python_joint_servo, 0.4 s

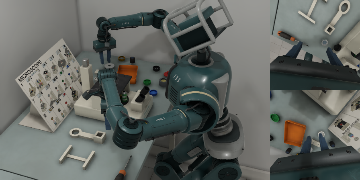R joints 111 59 -107 87 -79 92 84, 495 -363 152, 0 1 -100, 84 55 1, 27. L joints 107 45 -90 115 -75 95 76, 389 155 178, 1 0 -100, 8 -100 0, 84. Torso joints 291. Base. Camera 142 1357 1161, 9 -82 -56, -99 -11 -1
right.servo_j([1.940, 1.021, -1.862, 1.515, -1.375, 1.602, 1.462])
right.gripper.move(0.027)
left.servo_j([1.860, 0.777, -1.573, 2.013, -1.304, 1.662, 1.324])
left.gripper.move(0.084)
torso.move(0.291)
base.move(0.000, 0.000, 0.000)

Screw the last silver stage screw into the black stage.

right.servo_j([1.822, 1.054, -1.874, 1.275, -1.423, 1.519, 1.167])
